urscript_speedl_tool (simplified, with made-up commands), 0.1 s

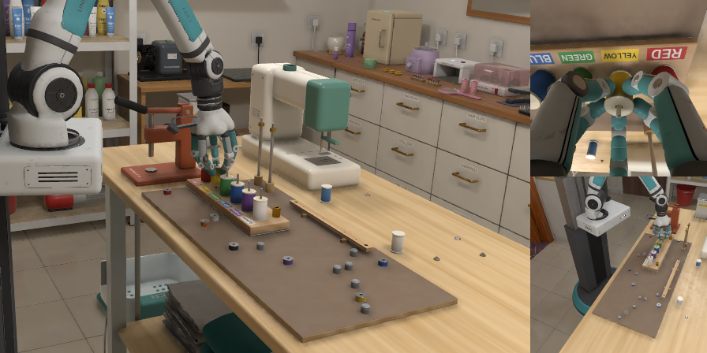R -90 520 1675, 14 99 0, 48 -7 88, 26, tips 0 -20 147, 20 -6 146, 13 18 146, -12 17 147, -19 -6 146. Camera 1410, 2 31 95, 100 -5 0

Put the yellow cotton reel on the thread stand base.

speedl(in_tool([0.002, -0.003, 0.034, 0.00, 0.00, 0.00]), a=5)
rq_move(236)
set_thumb([0.000, 0.000, 0.000])
set_index([0.000, 0.000, 0.000])
set_middle([0.005, -0.013, -0.007])
set_ring([0.000, 0.000, 0.000])
set_little([-0.009, 0.012, 0.008])
